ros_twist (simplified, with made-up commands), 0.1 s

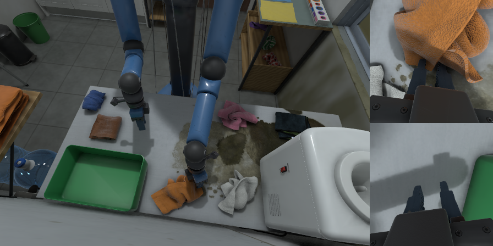R 505 -82 842, 25 7 -97, 93 25 26, 30. L 706 204 768, 29 17 -94, -81 -47 -34, 20. Base. Camera 823 145 1540, -45 -5 -89, -14 99 2

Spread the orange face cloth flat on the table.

right_twist: {linear: {x: 0.000, y: 0.000, z: 0.000}, angular: {x: 0.00, y: 0.00, z: 0.00}}
right_gripper: {position: 0.030}
left_twist: {linear: {x: 0.002, y: 0.002, z: -0.009}, angular: {x: 0.00, y: 0.00, z: 0.00}}
left_gripper: {position: 0.010}
cmd_vel: {linear: {x: 0.000, y: 0.000}, angular: {z: 0.00}}
